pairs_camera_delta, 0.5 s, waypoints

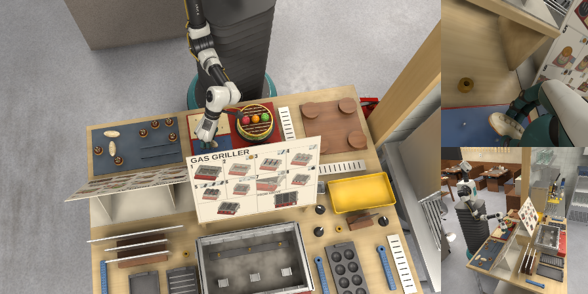R -42 -22 1600, 2 37 93, -47 83 -31, 21, tips 15 29 124, 24 66 125, 7 65 125, -10 42 56, -22 42 51. Base. Camera 1538, -2 -37 -93

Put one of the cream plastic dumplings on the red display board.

position x=+23 y=+0 z=+4 rotation rx=+0.5 ry=+8.1 rz=+20.1 grip=-15 thumb thumb_x=+1 thumb_y=+14 thumb_z=-4 index index_x=-1 index_y=-8 index_z=-2 middle middle_x=+0 middle_y=-8 middle_z=-3 ring ring_x=+0 ring_y=+0 ring_z=+0 little little_x=+1 little_y=-1 little_z=+1 | base forward=+0 left=+0 turn_left=+0.0
